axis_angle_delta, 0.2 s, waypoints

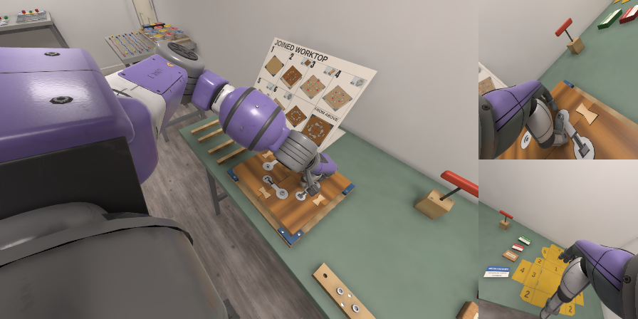R 277 -417 401, 0 0 -100, 99 -17 0, 96, tips 15 -12 123, 21 106 124, 4 106 125, -13 107 122. L 482 174 41, 10 6 -99, -96 26 -8, 12, tips 17 -28 107, 18 -65 108, 6 -44 70, -10 -41 63. Base. Head 53 49. Camera 115 62 504, 39 52 -76, 80 -60 0

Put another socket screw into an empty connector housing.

right position: 0.0 0.0 0.0; thumb: 0.0 0.0 0.0; index: 0.0 0.0 0.0; middle: 0.0 0.0 0.0; ring: 0.0 0.0 0.0
left position: -0.6 -0.9 1.5; gripper: 1.2; thumb: 0.0 0.0 0.0; index: 0.0 -0.1 0.0; middle: 0.0 0.0 0.3; ring: 0.0 0.1 0.3
base: 0.0 0.0 0.0
head: -0.1 0.0
